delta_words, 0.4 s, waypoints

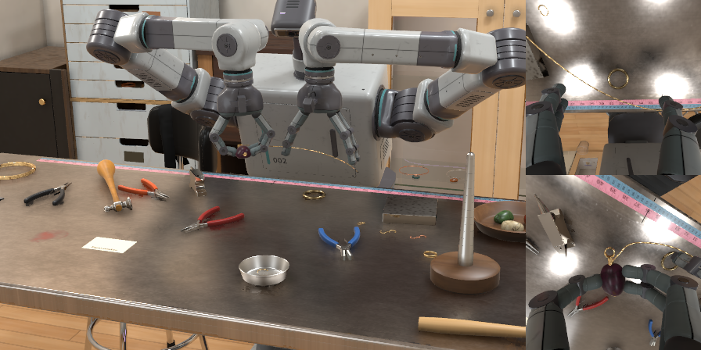R -53 524 1726, 4 100 1, 99 -4 14, 23, tips 0 -22 130, 12 18 131, -12 19 131. L 104 522 1726, 0 100 0, -91 0 41, 126, tips 0 75 146, 12 -74 147, -12 -74 147. Camera 617, -1 31 95, 100 3 0

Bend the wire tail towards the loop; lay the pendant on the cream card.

R right 0 tipaway 0 close 15t500512495i500490495m500489495 L away 25 ccw 9t500500500
